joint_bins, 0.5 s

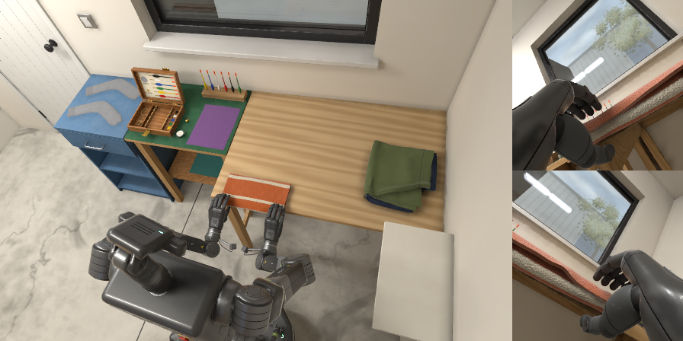R joints 40 13 -118 57 -61 -93 143, 489 -79 1, 94 5 -35, 35 2 94, 54, tips 15 12 124, 21 81 125, 4 81 125, -13 81 122, -27 84 109. L joints 34 21 -106 62 -69 -92 140, 476 144 0, 94 5 -35, -35 -1 -94, 54, tips 15 -12 124, 21 -81 125, 4 -81 125, -12 -81 122, -28 -84 109. Torso joints 386. Base. Camera -115 -433 1401, 47 30 -83, 33 -93 -15

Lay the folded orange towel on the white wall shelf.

125 128 138 124 121 135 128 132 128 131 128 128 126 128 128 127 128 128 126 128 128 126 128 129 127 129 124 129 131 130 131 128 125 128 128 130 128 128 129 128 128 130 128 129 130 128 128 128 128 128
